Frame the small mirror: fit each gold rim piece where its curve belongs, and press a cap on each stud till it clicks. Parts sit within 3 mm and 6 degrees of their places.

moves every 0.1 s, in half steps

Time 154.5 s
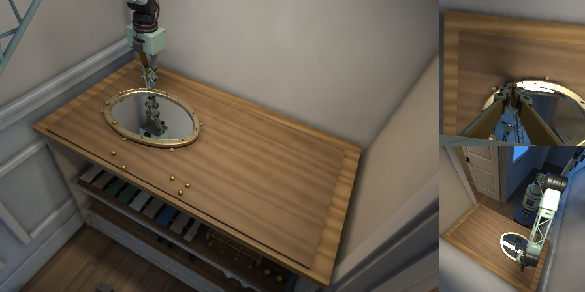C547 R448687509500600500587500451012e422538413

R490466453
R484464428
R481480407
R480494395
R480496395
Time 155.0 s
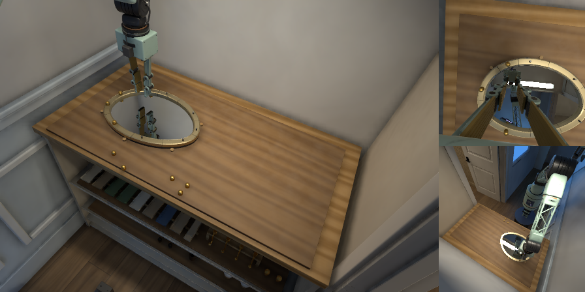C547 R444681488501600502587500451032e420519401

R480498395
R478500397
R478498397
R478498397
R478500397
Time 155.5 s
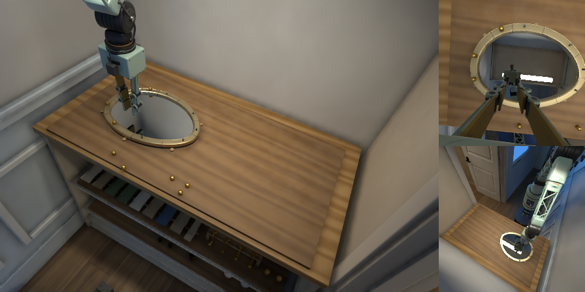C547 R438681460501600502587501451032e417504388

R478502397
R480500395
R480502398
R479508403
R481514412
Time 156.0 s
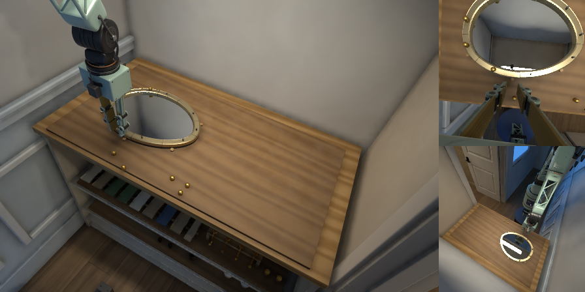C547 R433681435501600502587501451032e416493377

R488522433
R493530455
R495528478
R498520493
R500510500
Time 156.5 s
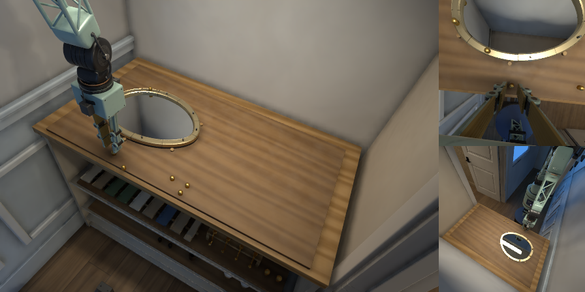C547 R430688421500600501587500451032e417494378

hold
hold
hold
R500508500
R498518499
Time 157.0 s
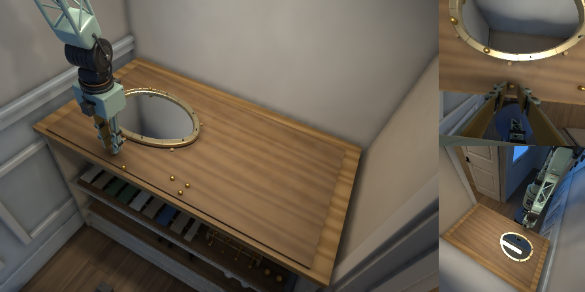C547 R430689421500600500587500451032e417495379

R500528500
R500532500
R500526500
R498516499
R498506499
